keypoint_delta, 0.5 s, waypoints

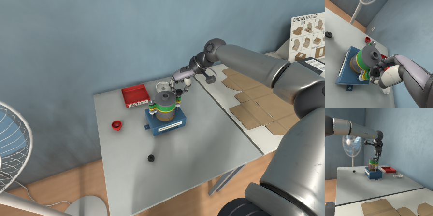R 69 409 462, 1 100 0, -98 1 19, 19, tips 13 23 104, 21 55 106, 5 55 105, -8 36 47. Base. Head -22 48. Camera 581, 0 74 67, 100 0 0

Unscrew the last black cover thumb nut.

R500499499478501524517501480t501518494i498487496m500491496r500500500 B500500500 E501500
